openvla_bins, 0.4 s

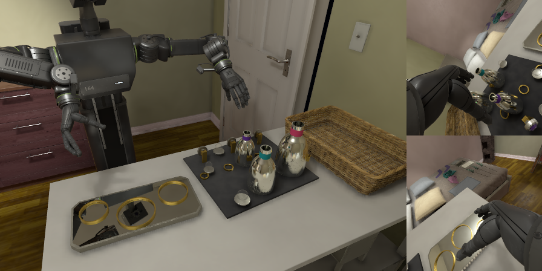R -322 10 757, 77 62 16, -50 74 -46, 81, tips 13 -10 103, 18 89 104, 3 90 105, -11 90 102, -24 88 86. L 112 -119 948, 30 84 45, -30 -37 88, 81, tips 13 10 103, 18 -89 104, 3 -89 105, -11 -90 102, -24 -88 86. Base. Camera 673, 0 -84 -55

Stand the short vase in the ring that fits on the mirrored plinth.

128 128 128 128 128 128 255 128 128 128 128 128 128 128 128 128 128 128 128 128 128 128 127 140 109 155 208 120 255 128 128 128 128 128 128 128 128 128 128 128 128 128 128 128 128 128 128
